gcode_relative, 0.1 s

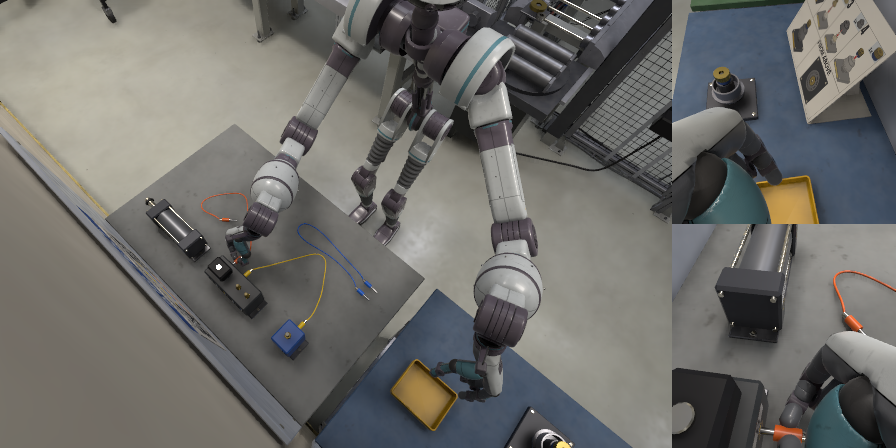R 847 -61 887, 45 30 -84, -14 -90 -40, 0, tips 21 43 133, 27 69 136, 9 56 79. L 744 648 1149, 45 -31 -84, 14 -90 41, 50, tips 21 -10 153, 21 -106 155, 9 -55 93. Base. Camera 996 446 2110, -35 -26 -90, -67 74 5

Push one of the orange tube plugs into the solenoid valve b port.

T1 G91 G1 X1.5 Y0.0 Z-0.2
T2 G91 G1 X0.0 Y0.0 Z0.0 A0.0 B0.0 C0.0 S50.0
